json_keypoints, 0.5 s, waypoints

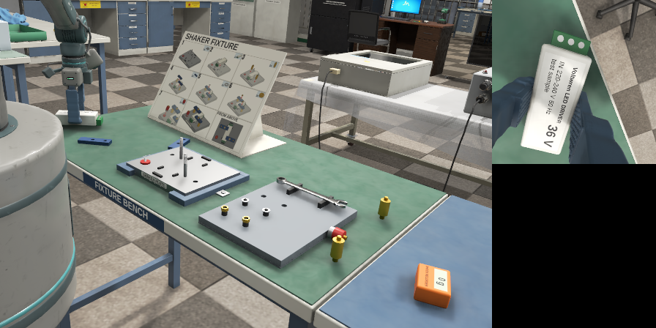R 480 604 26, 1 0 -100, 60 80 1, 44. Base. Camera -77 -648 450, 66 64 -39, 72 -69 7
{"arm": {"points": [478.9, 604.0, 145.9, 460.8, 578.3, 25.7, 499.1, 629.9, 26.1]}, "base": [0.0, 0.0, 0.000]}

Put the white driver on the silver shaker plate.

{"arm": {"points": [479.2, 604.1, 159.0, 465.3, 583.9, 38.8, 495.3, 624.5, 39.1]}, "base": [0.0, -0.1, 0.000]}
